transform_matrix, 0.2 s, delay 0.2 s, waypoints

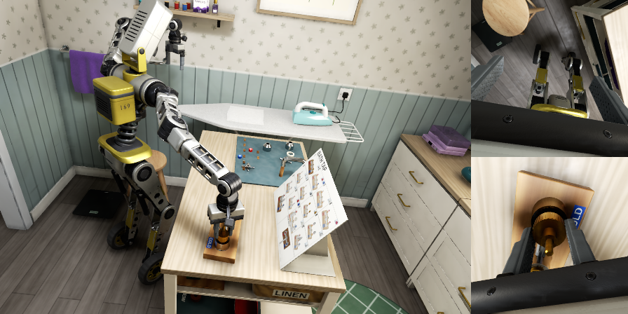R -116 -754 90, 0 0 -100, -88 48 0, 39. L 378 143 358, 0 0 -100, 0 -100 0, 110. Base. Camera -678 -1207 852, 66 52 -53, 67 -73 11
right matrix: -0.481 -0.877 0.003 -0.116 -0.877 0.481 0.000 -0.754 -0.002 -0.002 -1.000 0.090; gripper: 0.039
left matrix: 1.000 0.000 0.000 0.378 0.000 -1.000 -0.001 0.143 0.000 0.001 -1.000 0.358; gripper: 0.110
base: 0.000 0.000 0.000

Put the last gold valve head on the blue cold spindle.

right matrix: -0.980 -0.198 0.002 -0.116 -0.198 0.980 -0.002 -0.754 -0.001 -0.003 -1.000 0.089; gripper: 0.027
left matrix: 1.000 0.000 0.001 0.378 0.000 -1.000 -0.001 0.143 0.001 0.001 -1.000 0.358
